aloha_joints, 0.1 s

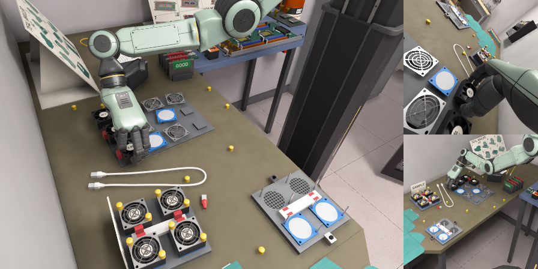R joints 22 42 44 38 -91 -115, 694 -119 40, 17 -1 -98, 3 100 0, 66, tips 19 13 149, 31 98 150, 8 99 150, -13 48 80. Torso joints 745. Base. Camera 889 398 594, -48 -55 -69, -79 61 5
[0.388, 0.733, 0.761, 0.659, -1.591, -2.005, 0.57, 0.019, 0.013, 0.149, 0.031, 0.098, 0.150, 0.008, 0.099, 0.150, -0.013, 0.048, 0.080, 0.745, 0.000, 0.000, 0.000]

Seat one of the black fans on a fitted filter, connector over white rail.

[0.388, 0.732, 0.763, 0.659, -1.592, -2.005, 0.50, 0.019, 0.018, 0.149, 0.031, 0.093, 0.150, 0.008, 0.094, 0.150, -0.013, 0.048, 0.079, 0.745, 0.000, 0.000, 0.000]
